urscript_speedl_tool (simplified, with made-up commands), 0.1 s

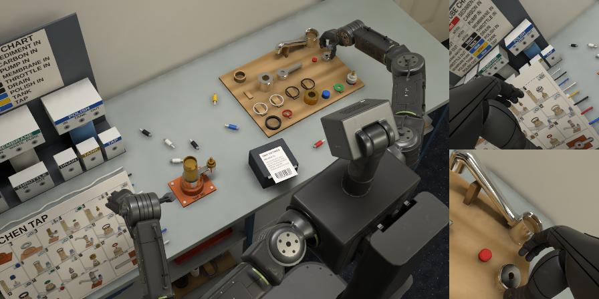R 379 1549 1451, 0 100 0, -39 0 92, 47, tips 12 9 105, 20 69 105, 5 69 105, -8 34 56, -18 33 50. L -226 1296 665, 0 100 0, 65 0 -76, 81, tips 13 10 103, 18 -89 104, 3 -90 105, -11 -90 102, -24 -88 86. Base. Camera 1597, 0 83 55, 100 -1 0

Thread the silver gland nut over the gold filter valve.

right: speedl(in_tool([-0.001, -0.001, 0.061, 0.00, 0.00, 0.00]), a=5)
right: rq_move(107)
right: set_thumb([0.000, 0.000, 0.000])
right: set_index([0.000, 0.000, 0.000])
right: set_middle([0.000, 0.000, 0.000])
right: set_ring([0.000, 0.000, 0.000])
right: set_little([0.000, 0.000, 0.000])
left: speedl(in_tool([0.000, 0.000, 0.000, 0.00, 0.00, 0.00]), a=5)
left: rq_move(0)
left: set_thumb([0.000, 0.000, 0.000])
left: set_index([0.000, 0.000, 0.000])
left: set_middle([0.000, 0.000, 0.000])
left: set_ring([0.000, 0.000, 0.000])
left: set_little([0.000, 0.000, 0.000])
set_base([0.000, 0.000, 0.00])
